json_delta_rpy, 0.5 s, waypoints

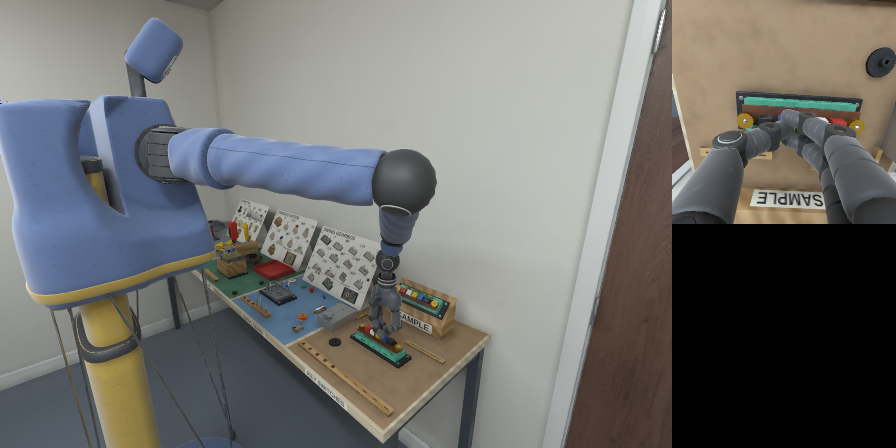R 571 -505 77, 0 0 -100, 0 100 0, 0, tips 0 -1 173, 15 5 177, -15 7 175. Base. Camera -178 -1102 720, 64 72 -26, 75 -67 -1

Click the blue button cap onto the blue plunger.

{"arm": {"position": {"x": -0.9, "y": -26.4, "z": 5.2}, "rotation": {"roll": 0.1, "pitch": 0.3, "yaw": -0.1}, "thumb": {"thumb_x": 0.0, "thumb_y": 14.0, "thumb_z": -7.0}, "index": {"index_x": 0.0, "index_y": -13.9, "index_z": -6.5}, "middle": {"middle_x": 0.0, "middle_y": -13.1, "middle_z": -4.3}}, "base": {"forward": 0.3, "left": -0.1, "turn_left": 0.0}}
